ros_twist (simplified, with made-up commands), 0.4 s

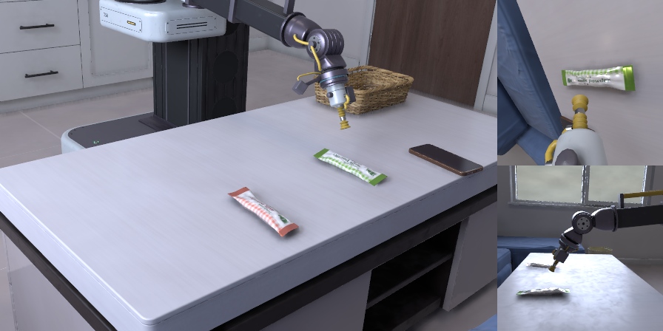R 79 888 91, 8 50 -86, 2 -87 -50, 40. Camera 1067 1657 528, -62 -68 -40, -75 66 5

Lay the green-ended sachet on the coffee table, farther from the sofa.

twist: {linear: {x: -0.002, y: 0.031, z: -0.072}, angular: {x: -0.56, y: 0.14, z: 0.06}}
gripper: {position: 0.040}
